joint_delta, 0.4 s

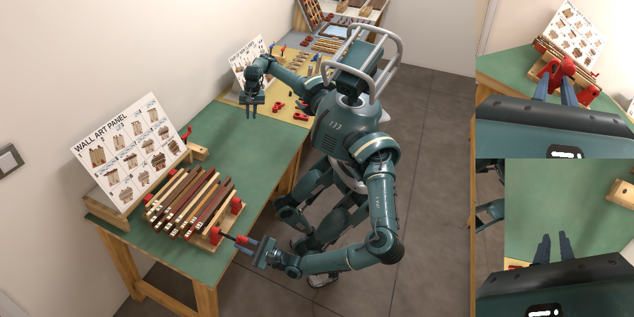R joints 98 69 -74 127 -73 107 -15, 331 -271 223, 0 0 -100, 97 -25 0, 18. L joints 76 64 -119 92 -116 -43 35, 545 254 76, 73 -69 2, -64 -66 39, 23. Torso joints 320. Base. Camera 738 846 1059, -22 -70 -68, -96 29 1

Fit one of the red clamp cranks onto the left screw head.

L499493503496505503498478 B500500500
